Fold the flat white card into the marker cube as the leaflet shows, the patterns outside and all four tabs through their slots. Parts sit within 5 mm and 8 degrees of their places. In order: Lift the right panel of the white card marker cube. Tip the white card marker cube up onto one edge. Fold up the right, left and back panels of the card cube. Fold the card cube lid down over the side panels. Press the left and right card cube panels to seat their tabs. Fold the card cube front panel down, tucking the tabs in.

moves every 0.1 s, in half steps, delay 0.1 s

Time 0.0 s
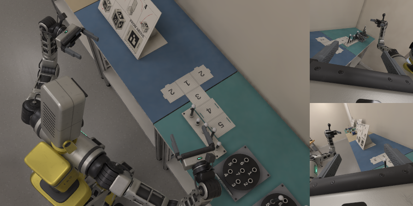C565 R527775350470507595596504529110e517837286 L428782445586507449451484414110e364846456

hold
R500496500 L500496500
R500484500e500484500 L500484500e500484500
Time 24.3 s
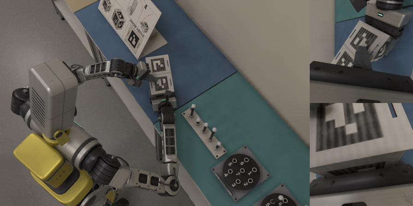C565 R503854433485544589599500516092e510839313 L498827431572568509436571472000e401831439

L501520502e495514491
L502516499
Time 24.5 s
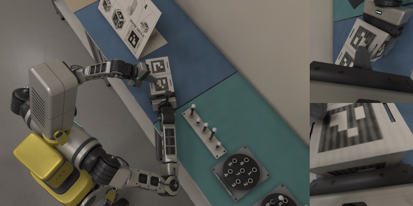C565 R503854433485544589599500516092e510839313 L498829431572568509436571471000e400833438

L501508497
hold
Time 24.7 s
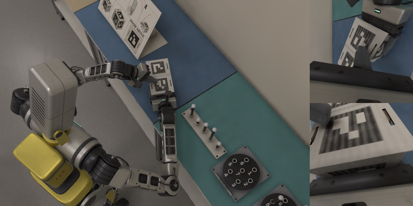C565 R503854433485544589599500516092e510839313 L498830431572568509436571472000e400834438

hold
R500504500498500501507 L501506502
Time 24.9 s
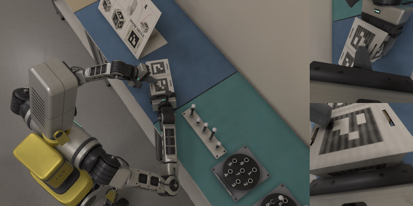C565 R503854433485544589599500516092e510839313 L498830431572568509436571472000e400834438

L501510502
L499512503
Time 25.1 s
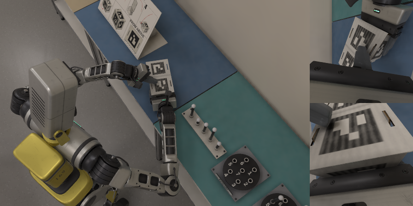C565 R503854433485544589599500516091e510839313 L498831431572568509436571472000e399834438

L499508504
L500502513
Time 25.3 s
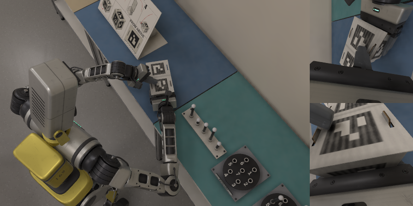C565 R503854433485544589599500516091e510839313 L498831431573568509436572472000e399834438

L500494525
L500488547499500503500
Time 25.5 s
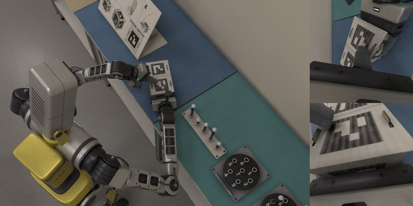C565 R503854433485544589599500516091e510839313 L498831434572569509436571472000e399834438

L501480557494502502500
L502482565490504501500
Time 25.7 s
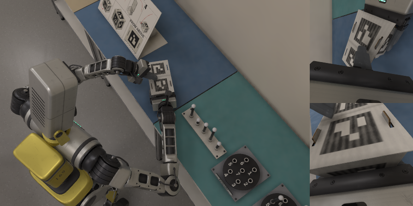C565 R503854433485544589599500516091e510839313 L498829440572569507435570471000e398831441

L501492568488508502500
L502508565486510503500
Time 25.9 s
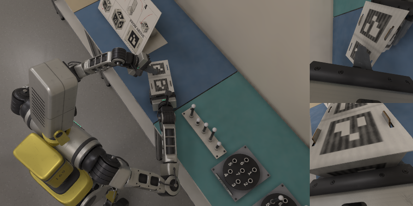C565 R503854433485544589599500516091e510839313 L498828447571570502434568470000e398828443

L503524556482510502500
L503542533480510503500e504506494
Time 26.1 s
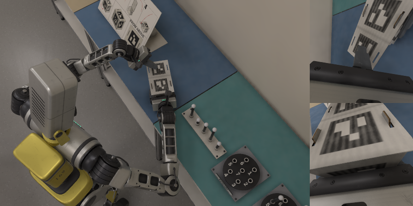C565 R503854433485544589599500516091e510839313 L498830453570571494432566468000e398827444

L504554511478512504500
L505560490474516505500
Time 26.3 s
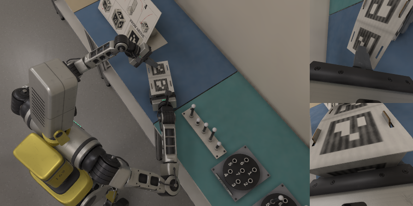C565 R503854433486544589599500516091e510839313 L498836454569571485429562466000e398828443

L504556482472516506500
L504550469479512505500
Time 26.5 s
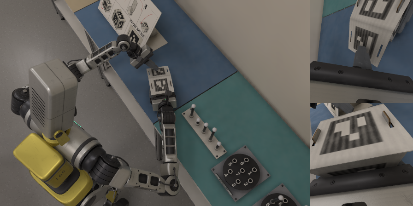C565 R503854433486544589599500516091e510839313 L499842452567570474426557464000e400829441

L506540462488506502500
L506530464494504502500
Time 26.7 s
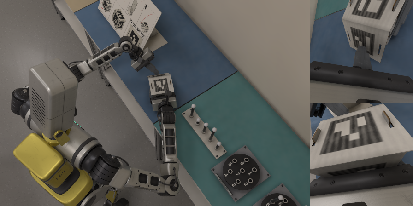C565 R503854433485544589599500516091e510839313 L499846448565569469425554463000e400831440

L505518471
L505512477
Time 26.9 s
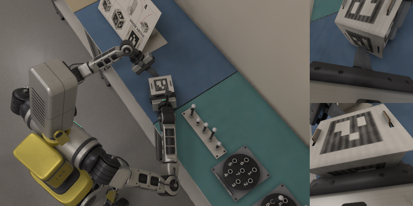C565 R503854433485544589599500516091e510839313 L500848445565569467424554463000e400832439

L505508479
L504504482
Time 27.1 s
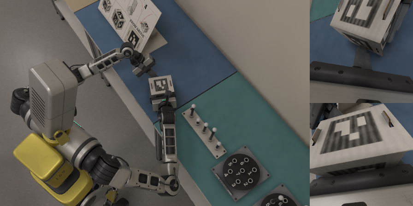C565 R503854433485544589599500516091e510839313 L500849443564569467424554463000e400833438

L504502486
L503502490500500500500
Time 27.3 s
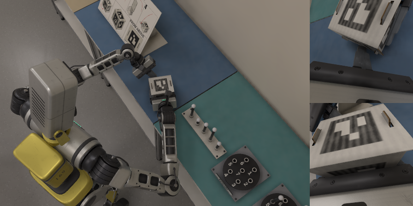C565 R503854433485544589599500516091e510839313 L500849442565569468424554463000e400833438

L502502493
L498500505
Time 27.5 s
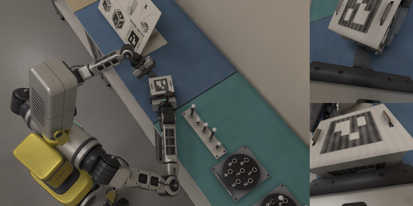C565 R503854433485544589599500516091e510839313 L500849442565569468424554463000e400834438

L493494517
L481476536
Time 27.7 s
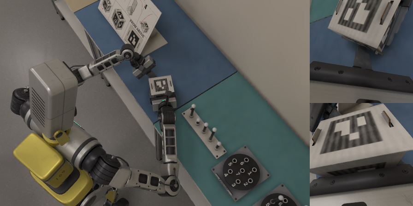C565 R503854433485544589599500516091e510839313 L500849443564569468424554463000e400833438

L470458547
L464444547e485480522
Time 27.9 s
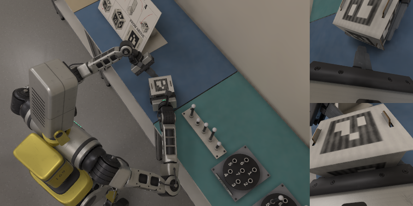C565 R503854433485544589599500516091e510839313 L497844448565569468424554463000e398831441

L462440537
L469446526
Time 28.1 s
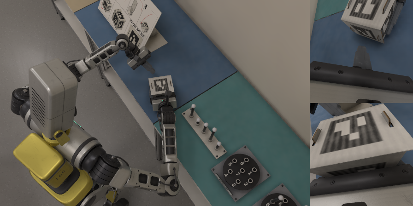C565 R503854433485544589599500516091e510839313 L493838452565569468424554463000e397829443

L476462517
L489480510
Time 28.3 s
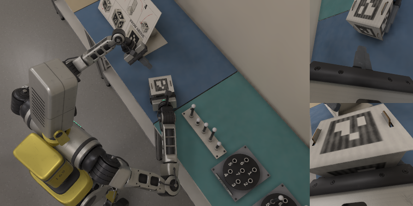C565 R503854433485544589599500516091e510839313 L490833454565569468424554463000e396827445

hold
L500500500
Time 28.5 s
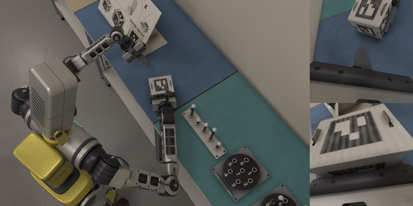C565 R503854433485544589599500516091e510839313 L490832455565569468424554463000e395826445

hold
R498504501500500500519 L500502500
hold
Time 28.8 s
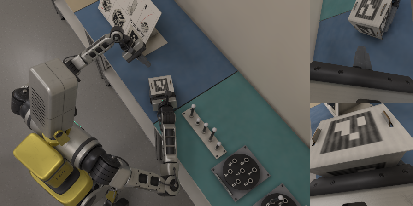C565 R503854433486544589599500516096e510839313 L489832455565569468424554463000e395827445

hold
hold
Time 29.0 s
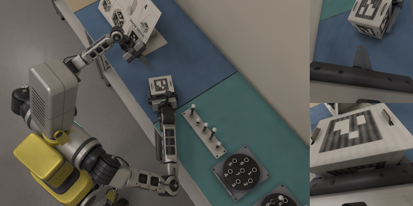C565 R503854433485544589599500516110e510839313 L490833455565569468424554463000e395827445

R499500498 L500500500500500500540
R500494489 L498496501500500500540
R504488475 L496490501500500500540
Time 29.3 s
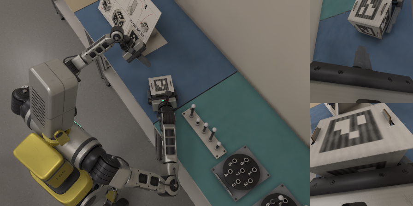C565 R503854433485544589599500516110e510839312 L489833455565569468424554463012e395827445

R509476461 L493484505500500500540
R509470448 L491480505500500500540
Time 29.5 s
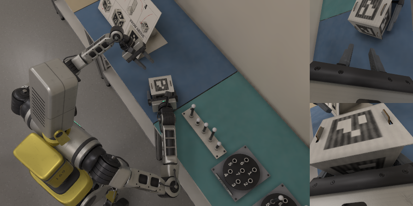C565 R503852430486544589599500516110e511837308 L489831455565569468424554463055e395826446

R508464440 L489474506500500500540
R510458437 L489470506500500500530
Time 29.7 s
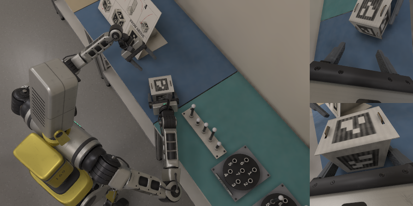C565 R504849424486544589599500516110e512833301 L488829455565569467424554463095e395825447

R512454438 L487470507
R511454441 L487472505
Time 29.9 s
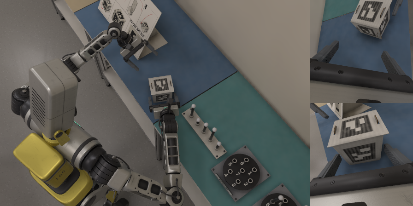C565 R505844417486544589599500516110e514826295 L487826456565569468424554463110e394823448

R507460453 L489476504
R504470469 L493484505
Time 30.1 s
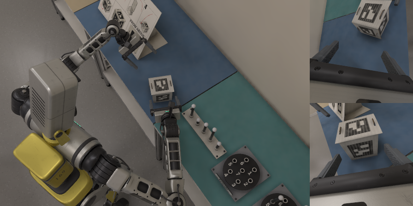C565 R507839411486544589599500516110e515820289 L485823457565569468424554463110e394822448

R502484487 L497492503
R501496496
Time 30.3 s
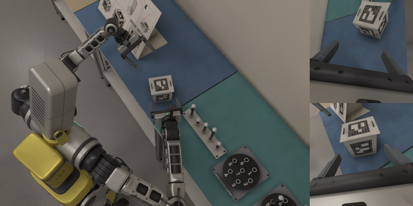C565 R507836408486544589599500516110e515817287 L485821457565569468424554463110e394821449

hold
hold
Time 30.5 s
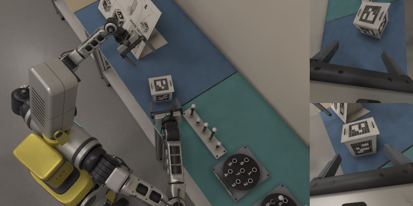C565 R507836408485544589599500516110e515817287 L485821457565569467424554463110e394821449

hold
hold
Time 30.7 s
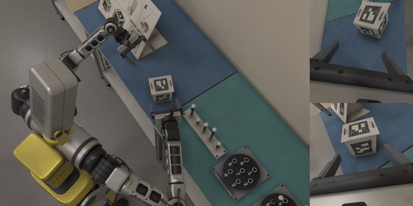C565 R507836408485544589599500516110e515817287 L485821457565569467424554463110e394821449

hold
hold
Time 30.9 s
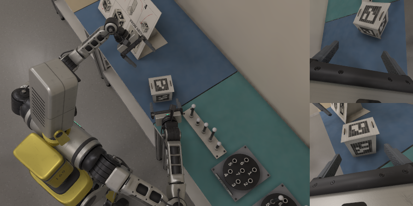C565 R507836408485544589599500516110e515817287 L485821457565569467424554463110e394821449

hold
hold
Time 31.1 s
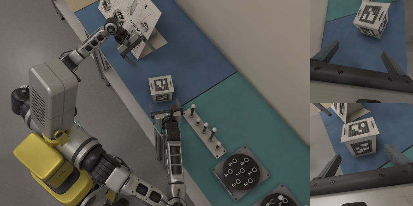C565 R507836408485544589599500516110e515817287 L485821457565569467424554463110e394821449

done
